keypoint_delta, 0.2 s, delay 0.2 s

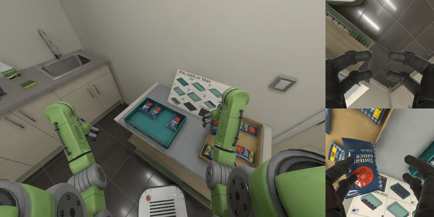R 304 557 355, 4 99 15, -99 3 10, 86, tips 18 -51 147, 18 51 147, -18 52 147, -18 -52 147. L -430 610 286, 0 100 0, -100 0 -10, 24, tips 19 20 131, 18 -20 131, -18 -20 131, -18 19 130. Base. Camera 744, 0 76 65, 100 0 0

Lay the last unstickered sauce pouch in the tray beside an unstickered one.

R434498505484507483502493523t500500500i500500500m500500500r500501500 L500500500496500499505500500t500500500i500500500m500500500r500500501 B500500500
